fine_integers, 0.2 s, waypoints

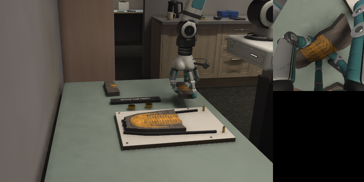R 390 -11 912, 0 0 -100, 99 -14 0, 46, tips 0 -31 146, 98 -32 141, 18 25 146, -18 25 147, -100 -33 140. Base. Camera 778 1144 1332, -15 -93 -34, -99 16 1
39009,-1124,91245,23676,20577,-19,4572,0,-3102,14648,9823,-3204,14061,1753,2498,14648,-1792,2534,14655,-9994,-3250,13999,0,0,0

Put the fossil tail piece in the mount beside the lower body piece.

39124,-1123,91761,23690,20580,-41,3089,0,-1262,13805,9407,-3064,14301,935,1121,13956,-870,1141,13963,-10044,-3265,13983,6,0,0
